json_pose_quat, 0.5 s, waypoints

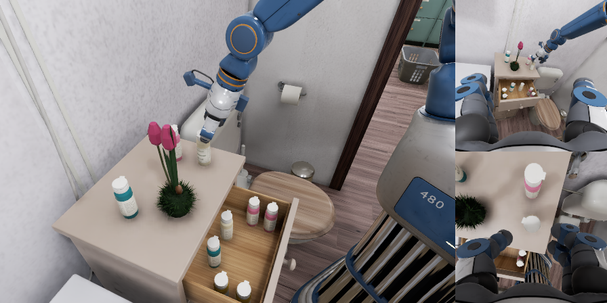R 518 -404 1114, 25 -25 -94, -70 -72 0, 51, tips 0 -38 116, 15 36 117, -15 36 118. L 491 79 1297, 22 -95 -21, -87 -29 40, 115, tips 0 72 116, 15 -71 117, -15 -71 117. Camera 751 39 1466, -40 -64 -65, -85 52 1
{"right": {"position": [0.518, -0.404, 1.114], "rotation": [0.068, 0.912, -0.370, 0.165], "gripper": 0.051, "thumb": [0.000, -0.038, 0.116], "index": [0.015, 0.036, 0.117], "middle": [-0.015, 0.036, 0.118]}, "left": {"position": [0.491, 0.079, 1.297], "rotation": [0.487, 0.696, -0.345, 0.400], "gripper": 0.115, "thumb": [0.000, 0.072, 0.116], "index": [0.015, -0.071, 0.117], "middle": [-0.015, -0.071, 0.117]}}

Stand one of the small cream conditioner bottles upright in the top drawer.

{"right": {"position": [0.526, -0.409, 1.088], "rotation": [0.070, 0.912, -0.366, 0.170], "thumb": [0.000, -0.037, 0.116], "middle": [-0.015, 0.035, 0.118]}}
